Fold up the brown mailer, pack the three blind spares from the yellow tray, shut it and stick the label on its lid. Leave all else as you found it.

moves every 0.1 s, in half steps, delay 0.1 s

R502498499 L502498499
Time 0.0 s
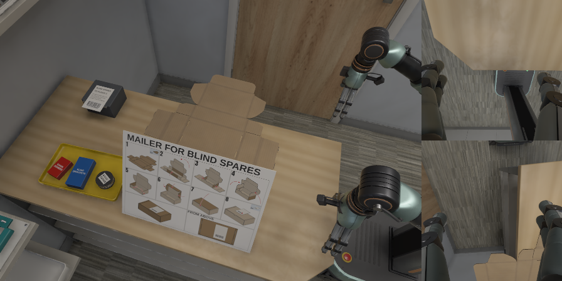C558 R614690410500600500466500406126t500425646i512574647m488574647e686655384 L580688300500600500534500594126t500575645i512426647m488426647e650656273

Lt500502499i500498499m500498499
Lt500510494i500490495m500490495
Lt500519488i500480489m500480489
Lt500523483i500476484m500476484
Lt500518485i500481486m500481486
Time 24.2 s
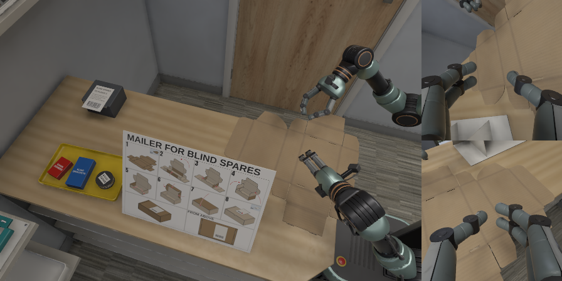C558 R590694394439562450436500577010t500485645i512513647m488513646e687703403 L578688341486559580555572457042t500530645i512471646m488471646e641706269

B438519481
B439518481
B442517482
R502498499 B450515484
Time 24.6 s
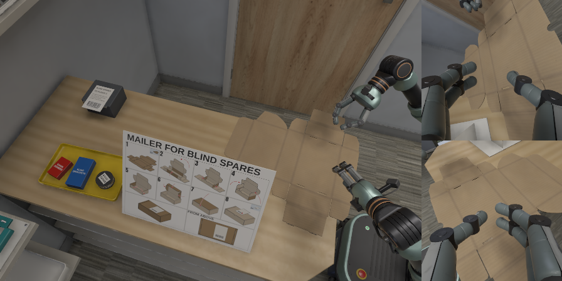C558 R615694383437562453440500580010t500485645i512513647m488513646e713703387 L601688332491559581552572454042t500530645i512471646m488471646e659705256

B459513487
B470510490
B480506494
hold
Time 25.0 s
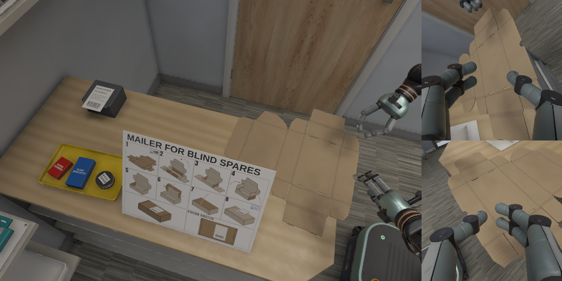C558 R628694377435562455443500582010t500485645i512513647m488513646e726702377 L613688325493558581551572452042t500530645i512471646m488471646e669705249

hold
hold
hold
hold
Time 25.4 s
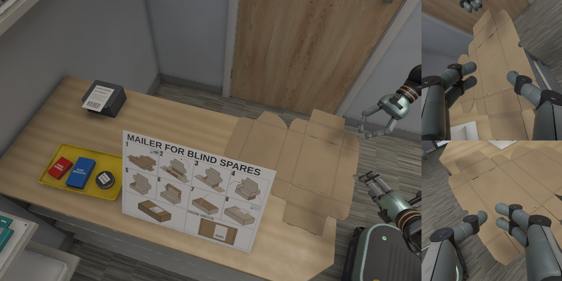C558 R628694378435562455443500582010t500485645i512513647m488513646e726702378 L612689326493559581551571452042t500530645i512471646m488471646e669705249

hold
hold
hold
hold
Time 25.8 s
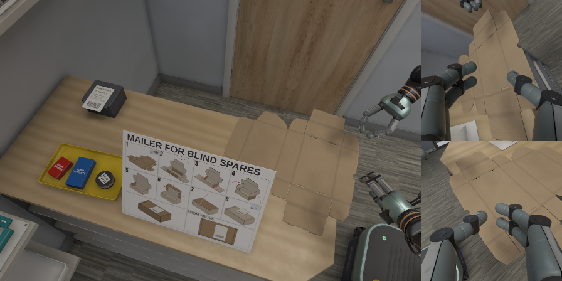C558 R629694377435562455443500582010t500485645i512513647m488513646e727703378 L613688326493559581551572452042t500530645i512471646m488471646e669705248

hold
R459506485500494500500 L514542511
R415516472500488500500 L525586526
R392520462500486500500 L530610533
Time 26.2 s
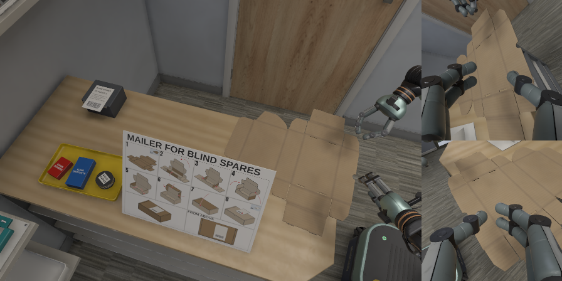C558 R620696374437561452439500580010t500485645i512513647m488513646e718701373 L615697329493559581551572452042t500530645i512471646m488471646e677708251

R393520464500486500500 L527600532500498500500
R395520465501486502500 L520562520
R400526467503488501500 L511522506
R423550473503492501500
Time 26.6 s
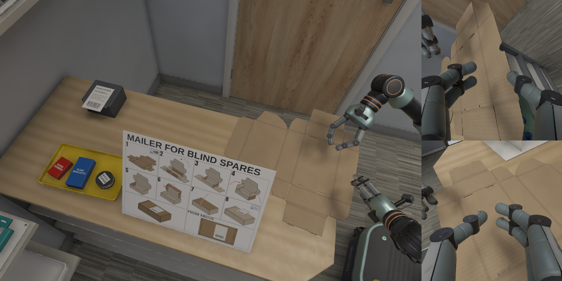C558 R597701367443561446431500573010t500485645i512513647m488513646e700690368 L619711333493559581551572453042t500530645i512471646m488471646e689710256

R448576481501494502500
R477586493500498500500
R496578500
R503572501
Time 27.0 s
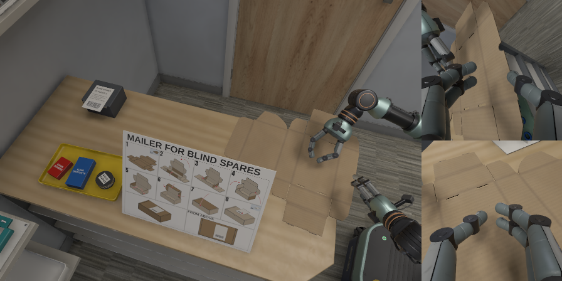C558 R590718365445562444429501571010t500485645i512513647m488513646e696687367 L619711333493559581552571453042t500530645i512471646m488471646e689710256

R503562501
R506546499
Rm500504503
Rm500504504 L495502502
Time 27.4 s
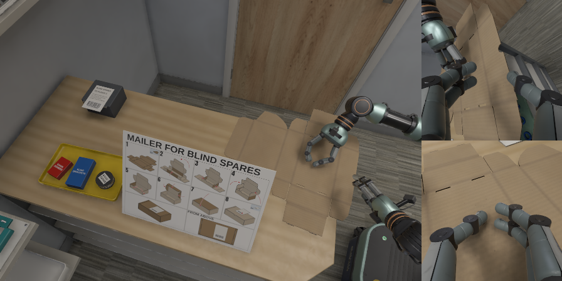C558 R589721365442560445430497571009t500485645i512513647m488510643e696687368 L619711333492558581551572453042t500530645i512471646m488471646e689710256

Rm500505505
R511542500m500506506
Rm500508507
Rm500509507 L496500502
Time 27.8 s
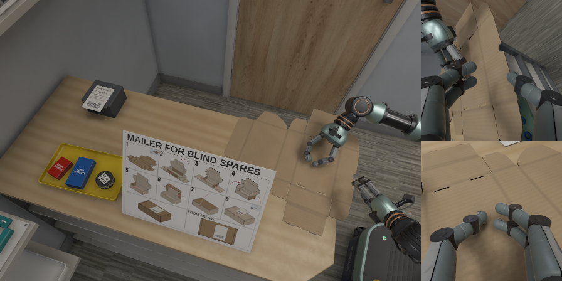C558 R589720365442560445430497571008t500485645i512513647m488509644e696687368 L619711333493559581551572453042t500530645i512471646m488471646e688710256

Rm500510507 L495502502
Rm500511507 L495502502
Rm500513507
Rm500514507 L496500502
Rm500515507
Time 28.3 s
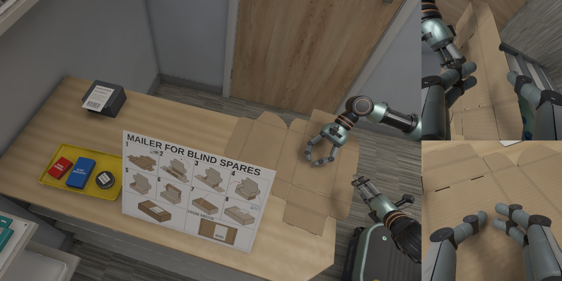C558 R589720365442560445430497571008t500485645i512513647m488508645e696687368 L619711333493559581551572453042t500530645i512471646m488471646e688710256

R507544497496504486500m500516506 L496514502
R505544498490510478500m500517506 L495538502
R503542497487516471500m500518506 L494556501
R503540497484520470500m500518507 L493562499
